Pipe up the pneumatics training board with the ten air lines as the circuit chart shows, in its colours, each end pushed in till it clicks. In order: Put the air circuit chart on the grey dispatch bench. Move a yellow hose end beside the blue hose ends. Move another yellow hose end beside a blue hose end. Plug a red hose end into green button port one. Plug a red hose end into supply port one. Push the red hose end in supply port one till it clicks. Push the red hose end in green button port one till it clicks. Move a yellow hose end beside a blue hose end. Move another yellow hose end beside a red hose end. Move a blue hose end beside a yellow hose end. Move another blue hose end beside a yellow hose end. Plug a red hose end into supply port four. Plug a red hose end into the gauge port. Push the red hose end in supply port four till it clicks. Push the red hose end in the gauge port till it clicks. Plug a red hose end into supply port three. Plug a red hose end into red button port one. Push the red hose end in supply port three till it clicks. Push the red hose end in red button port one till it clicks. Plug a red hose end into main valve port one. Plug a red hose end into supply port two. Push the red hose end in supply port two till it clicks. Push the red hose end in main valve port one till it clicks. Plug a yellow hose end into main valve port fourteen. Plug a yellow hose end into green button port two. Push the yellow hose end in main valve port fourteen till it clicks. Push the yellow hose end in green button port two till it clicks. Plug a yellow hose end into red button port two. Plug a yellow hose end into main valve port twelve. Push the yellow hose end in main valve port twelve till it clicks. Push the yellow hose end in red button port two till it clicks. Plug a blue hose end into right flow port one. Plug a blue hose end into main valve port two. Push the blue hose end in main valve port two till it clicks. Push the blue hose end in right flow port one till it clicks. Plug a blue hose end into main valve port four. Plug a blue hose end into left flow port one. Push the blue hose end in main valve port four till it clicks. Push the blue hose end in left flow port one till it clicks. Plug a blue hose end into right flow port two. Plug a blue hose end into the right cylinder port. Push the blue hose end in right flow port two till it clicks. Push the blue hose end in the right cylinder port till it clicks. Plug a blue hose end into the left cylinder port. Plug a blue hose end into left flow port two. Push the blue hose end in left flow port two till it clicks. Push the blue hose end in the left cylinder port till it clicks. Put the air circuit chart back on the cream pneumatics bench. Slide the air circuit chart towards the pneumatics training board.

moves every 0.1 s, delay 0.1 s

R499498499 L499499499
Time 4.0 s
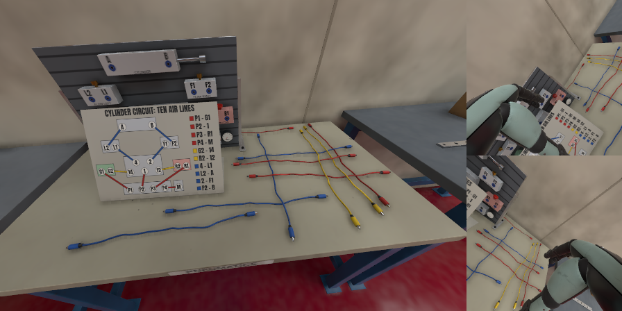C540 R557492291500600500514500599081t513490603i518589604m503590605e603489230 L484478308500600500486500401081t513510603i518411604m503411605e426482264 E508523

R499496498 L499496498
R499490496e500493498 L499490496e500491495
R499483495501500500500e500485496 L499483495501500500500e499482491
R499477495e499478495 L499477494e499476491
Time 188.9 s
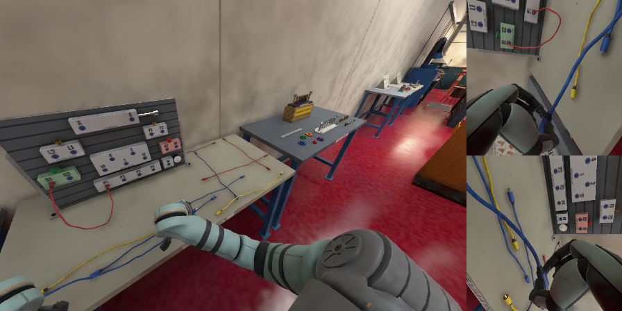C535 R470629341546582536439500579003t515527590i515548592m505537555e530623300 L380629272455582466561501421003t515473590i516451591m506463555e414622202 E462531

R501504502 L499503499
R501510503 L497509498
R501518505 L494518497500499500500
R501525507499499501500 L492525497
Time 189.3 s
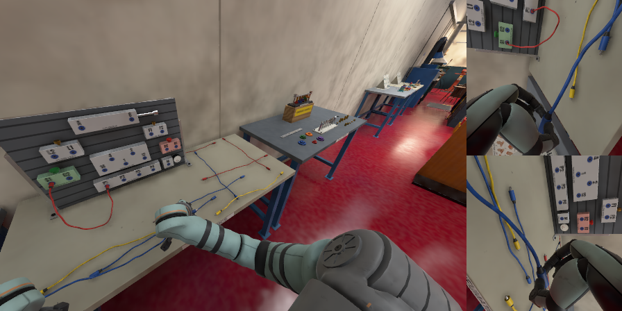C535 R470632342546581536439500579003t515527590i515548592m505537555e533623301 L378632272455582466561501421003t515473590i516451591m506463555e412621199 E462531

R501529507t500504499 L493529498499499500500t501496499
R501531506t500505499i501495498m500500499e511496510 L495530498t501495498i500505498m500499499
R501530504t500506498i501494497 L497529498i501505497
R501527502i501493497m500501499 L498527499t501494497i501506497e495497494
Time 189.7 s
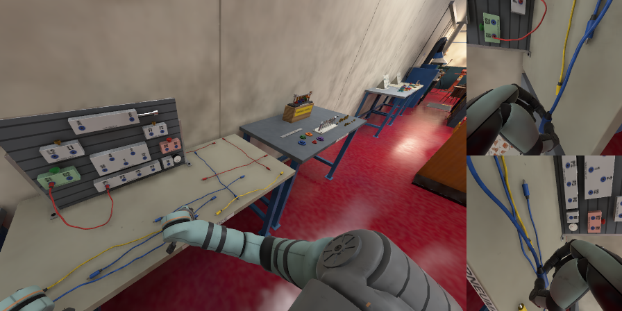C535 R470644345545582535438500579003t515527590i515548592m505537554e537622304 L375644271455582464562499422003t515473591i515452591m506463554e411621196 E462531

R501523500t501507497i502493496m500501499 L500523499t501493497i501507496m500500499
R500518500t501508497i502492496 L501518499t501492497
R500514500t501507497i501493496 L501514499t500494498i501506497
R501510500t500506498i500494497 L501511499t500496499i501504498
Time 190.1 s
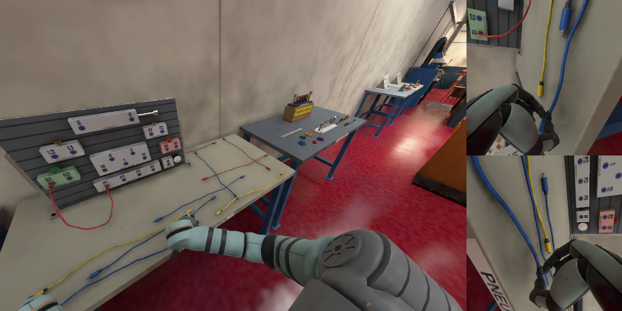C535 R469656346545582535438500579003t515527590i517548592m505538553e538622305 L375656271455582464562500422003t516472590i515452591m506462553e411621194 E462531

R501507499t501503499i500496498 L500506499t500497499
R501504499 L500503500m500500501
Rm500499501 L501501500i500503498
Rt500504498
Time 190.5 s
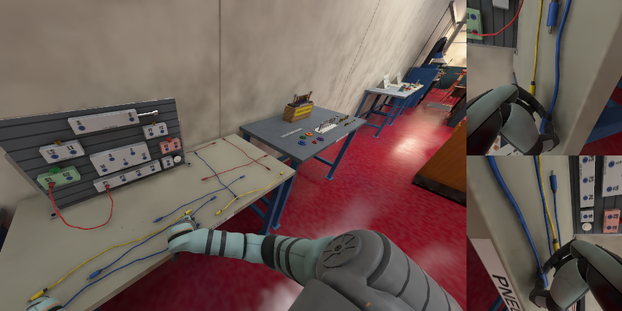C535 R469659346545582535438500579004t515527591i516548592m505538553e538622304 L375659271455582464562500422003t515473591i516452591m506462553e411621194 E462531

hold
hold
Rt500502499i500498499 L501497499t500498499i500502499
R501497499t501500500i500499500 Lt500499500i500501500
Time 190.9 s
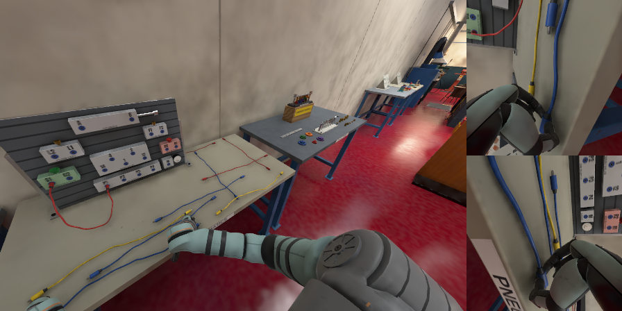C535 R469659346545582535438500579003t515527590i516548592m505537554e538622305 L375659271455582464562500422004t515473591i515451591m506462554e411621194 E462531

R501497499501499500500t500499500i500501500 L500497499t500501500i500499500
Rt500498500i500502500 Lt500502500i500498500
R500498499500500500500t500498500i500503500 Lt500503500i500498500
R500497499t500497500i500503500 L501497499t500503500i500497500
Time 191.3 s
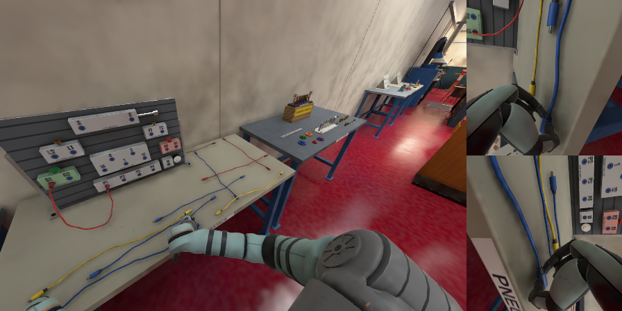C535 R470659346545582536438500578006t515525591i515550592m505537554e539622305 L375659271455582464562500422006t515474591i515449592m506462554e411621194 E462531

R501493500t499495500i499508499m500500503 L501493499t499505500i499494500m500501503
R501488500t499497500m500500505 L501488500t499503500m500500505
R501481500t499499500i499505499m500500505e498498503 L501480500m500500505
R501475499m500500505e497498503 L501474499m500500505
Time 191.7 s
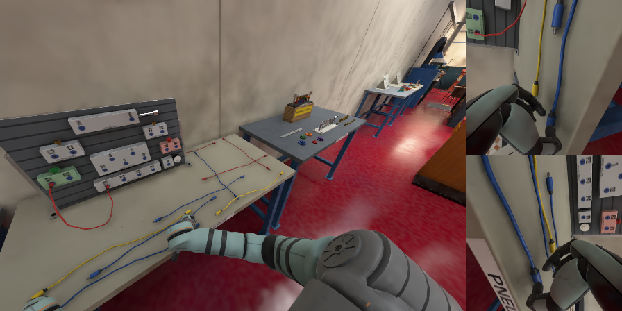C535 R469655346545582536438500578014t514521591i515557592m505537557e539622305 L375655271455582464562500422013t515478591i514444592m506463557e411621194 E462531

R501476499 L501477499
R501483499m500500503 L501483500500500501500m500501503
R501490500 L500490500
hold
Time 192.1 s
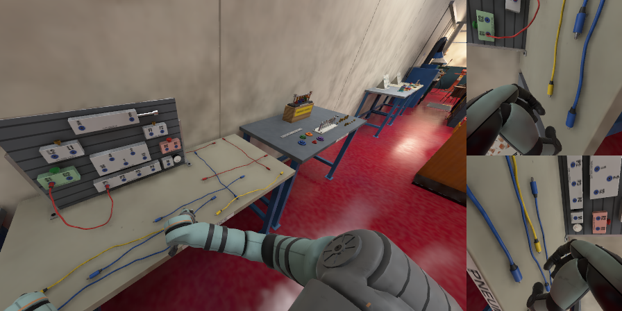C535 R470647346545582536438500578014t514521591i514558591m505537562e538621305 L375647271455582465562500421013t514478591i514443592m506463562e411621195 E462531

hold
hold
R503497503 L506496505e499499505
R506494508 L511493512500501500500
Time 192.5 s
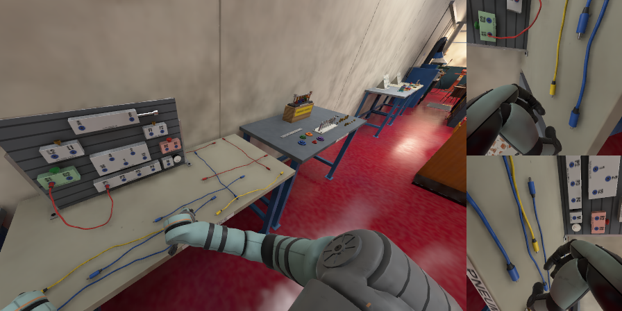C535 R470646346545582536438500578014t514521591i514558591m505537562e538621305 L375646272455582465562500421013t514478591i514443592m506464562e411621196 E462531

R511490515500501500500 L518489521500502500500
R515486521 L524486530500503500500
R517483525500501500500 L530484536500504500500
R519482528e512490516 L533482539500504500500e514498540
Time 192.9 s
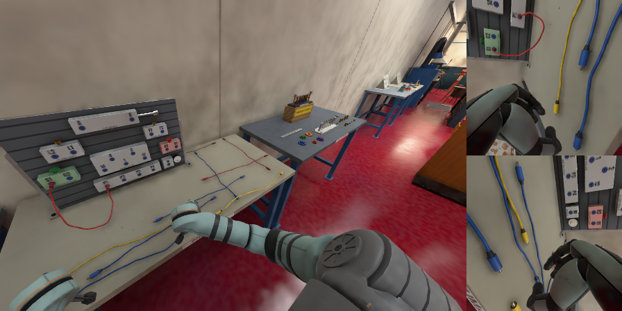C535 R474642354545582535439500579014t514521591i514558591m505537562e541620308 L383642282454582466559500419013t514478591i514443592m506464562e414622204 E462531

R520482528500502500500e512488517 L533481540500504500500e514495542
R519481528 L533481540501504500500e516493542
R518481528501501500500 L532481540501504500500e517490541
R518481528501501500500 L532481539500504500500e517486540
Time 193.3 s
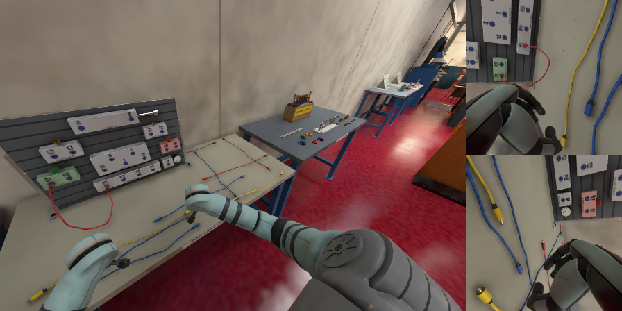C535 R484634368546582534440500580014t514521591i514558591m505537562e547614316 L399633302451582469554500416013t514478591i514443592m506464562e423619226 E462531

R518482526500502500500 L531482536500504500500e515484537
R516485522 L527484532501503499500
R511488516 L519489523501502499500
R507491509 L512492514501502500500
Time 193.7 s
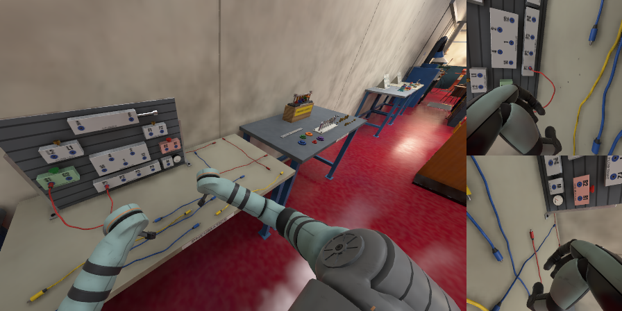C535 R490628378546582533442500581014t514521591i514558591m505537562e551609320 L411627317451582471550500414013t514478591i514443592m506464562e429613240 E462531

R503494503 L505495506
hold
hold
hold
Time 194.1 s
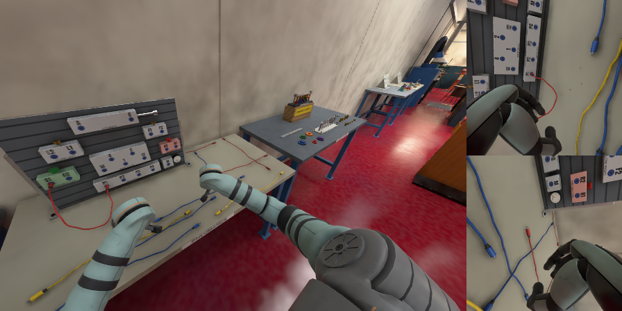C535 R491627379546582533442500581014t514521591i514558591m505537562e552609321 L412627319450582472549500413013t514478591i514443592m506464562e430611241 E462531

hold
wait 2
R499498498 L499499497
hold
hold
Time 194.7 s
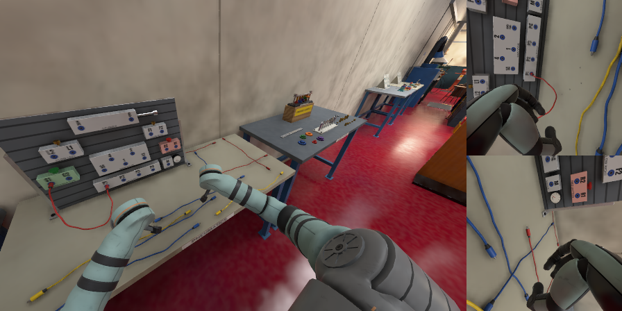C535 R491627379546582533442500581014t514521591i514558591m505537562e551609321 L412627318450582472549500413013t514478591i514443592m506464562e430612241 E462531

L500498499
hold
B501498500
B503492500
B506484501
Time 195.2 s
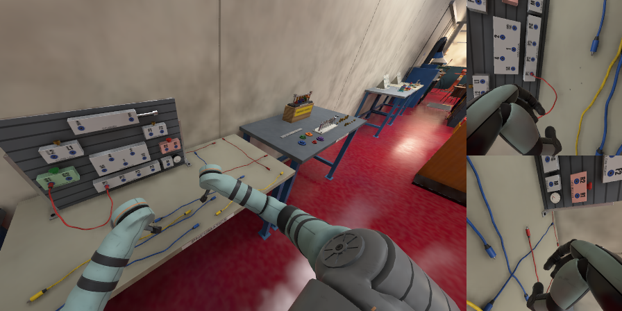C535 R491626379547582534442500581014t514521591i514558591m505537562e552609322 L412627319450582472549500413013t514478591i514443592m506464562e431612242 E462531

R502500501500501500500 B509476501
B512467501
B515460501
B517454501
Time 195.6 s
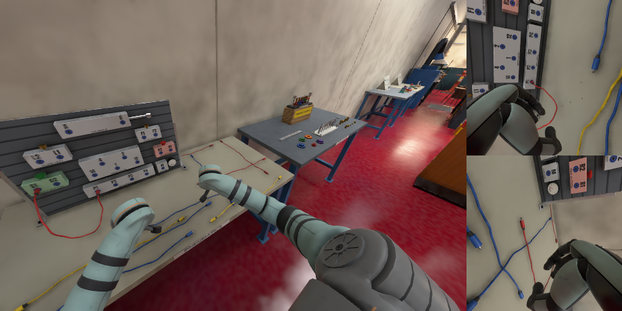C535 R491627379547582533442500582014t514521591i514558591m505537562e550609320 L412627319450582472549500413013t514478591i514443592m506464562e429612240 E462531

B519448501
B521443502
B523439502
B523437502
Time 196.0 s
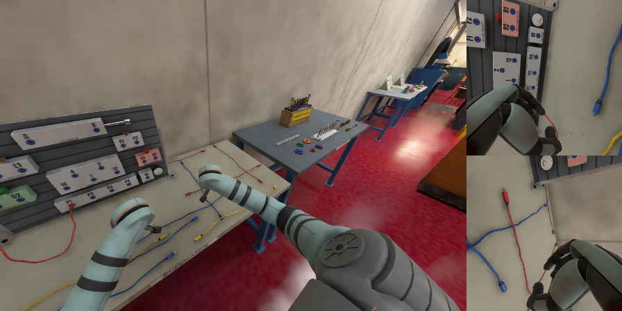C535 R491627379547582533442500582014t514521591i514558591m505537562e550609318 L412627319450582472549500413013t514478591i514443592m506464562e428612239 E462531

B524436502
B524436502
B523437502
B522440502
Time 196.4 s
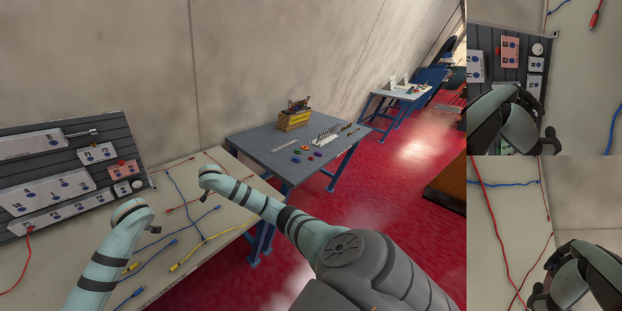C535 R491627379547582533442500582014t514521591i514558591m505537562e551609320 L412627318450582472549500413013t514478591i514443592m506464562e430612241 E462531

B521443501
B520447501
B518453502
B515460501
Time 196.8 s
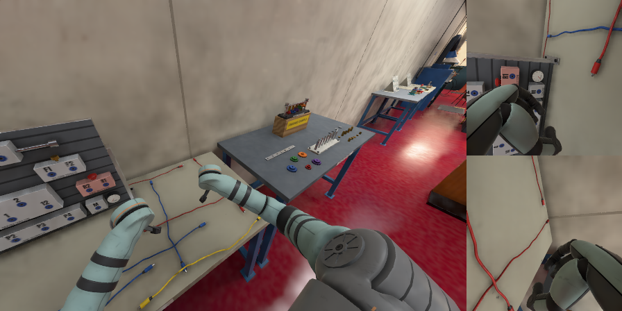C535 R490627378547582533442500582014t514521591i514558591m505537562e550609320 L412627318450582472549500413013t514478591i514443592m506464562e429612240 E462531

B512467501
B509474501
B506483501
B503492500
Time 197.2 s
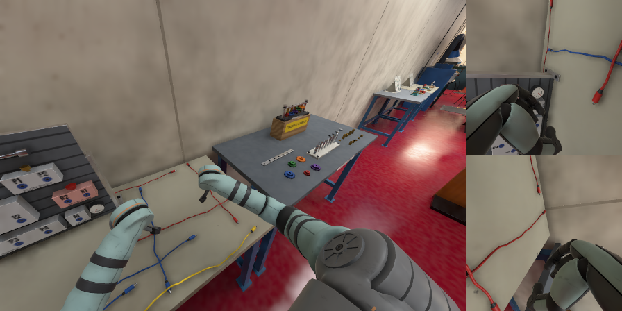C535 R490627378547582533442500582014t514521591i514558591m505537562e550609319 L412627317450582472549500413013t514478591i514443592m506464562e429612239 E462531

hold
hold
hold
hold
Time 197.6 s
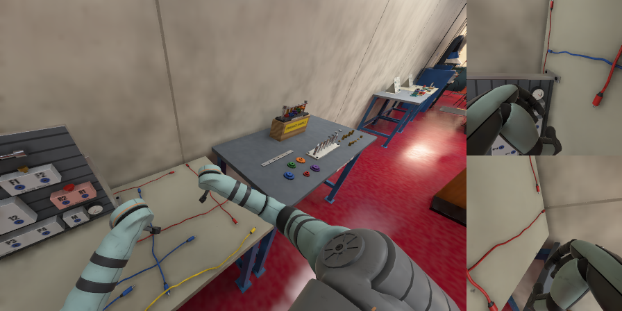C535 R491627379547582533442500582014t514521591i514558591m505537562e551609321 L412627318450582472549500413013t514478591i514443592m506464562e430612241 E462531

R502500501 L501499501
R505502502 L500503501
R510506503 L499509500
R519513507 L498516502500501500500
